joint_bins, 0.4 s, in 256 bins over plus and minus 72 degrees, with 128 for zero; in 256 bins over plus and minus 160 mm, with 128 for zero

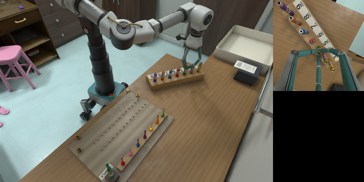R joints 67 11 -71 76 65 -98 -8, 638 7 111, -3 1 -100, 39 92 -1, 12, tips 0 -9 198, 10 7 198, -12 8 198. Torso joints 396. Base. Camera 724 -790 724, -31 60 -74, 89 45 -1

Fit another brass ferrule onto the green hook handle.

128 128 129 128 128 127 129 19 128 125 130 130 130 130 126 130 130 128 128 128 128
